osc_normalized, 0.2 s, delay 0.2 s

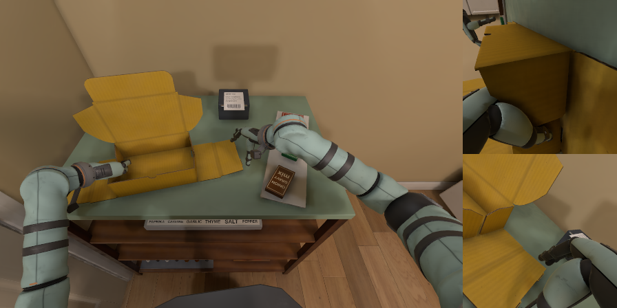R 533 -97 63, 6 29 -96, 93 33 16, 81, tips 13 -11 103, 18 86 105, 3 90 105. L 543 277 25, 75 11 -65, -15 99 0, 0, tips 10 -34 105, 18 -46 106, 3 -45 105. Base. Camera 121 -12 536, 64 -9 -76, -12 -99 1

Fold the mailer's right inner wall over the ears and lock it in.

[0.004, -0.044, -0.099, -0.151, 0.048, -0.006, -0.99, 0.000, 0.000, 0.000, 0.000, 0.000, 0.000, 0.000, 0.000, 0.000, 0.000, 0.000, 0.000, 0.000, 0.000, 0.000, 1.00, 0.000, 0.000, 0.000, 0.000, 0.000, 0.000, 0.000, 0.000, 0.000, 0.000, 0.000, 0.000]
